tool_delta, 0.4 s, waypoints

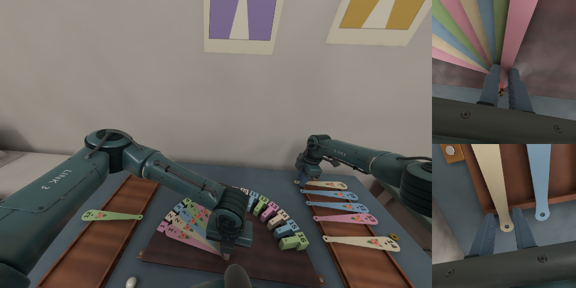R 387 507 452, 0 100 0, -10 0 -100, 25. L 34 484 185, 0 100 4, 98 1 -20, 14. Base. Camera 536, 0 56 83, 100 0 0

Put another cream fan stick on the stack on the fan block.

R500500501500501500501 L500500504500496500486 B500500500
